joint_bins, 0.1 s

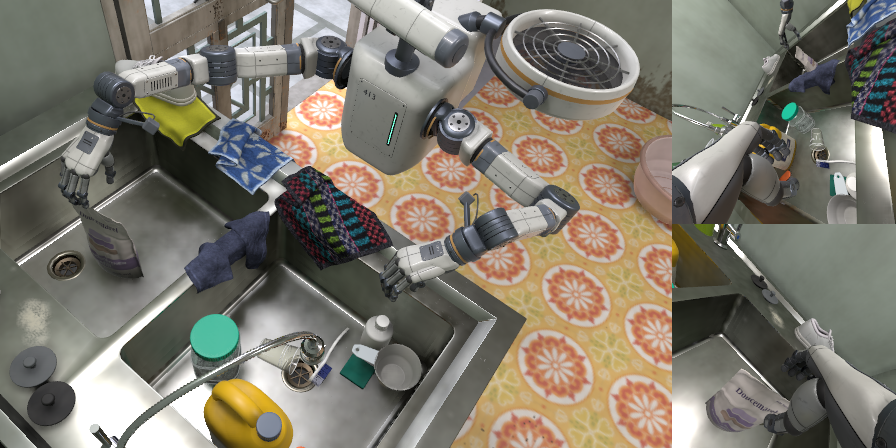R joints 91 38 -68 37 80 -62 -17, 654 -340 303, 10 -4 -99, 97 21 9, 66, tips 15 6 125, 21 87 126, 4 88 125, -12 88 121, -28 90 109. L joints 69 82 -45 103 108 -73 -32, 430 298 342, 18 0 -98, -63 77 -12, 34, tips 15 -22 125, 21 -71 125, 4 -71 125, -12 -72 122, -27 -74 110. Torso joints 371. Camera 989 425 1232, -53 -28 -80, -60 79 12

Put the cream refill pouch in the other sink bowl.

127 128 128 127 128 129 127 177 128 128 128 128 128 128 128 128 128 128 128 128 128 128 128 128 128 128 128 128 128 128 91 128 128 128 128 128 128 128 128 128 128 128 128 128 128 128 128
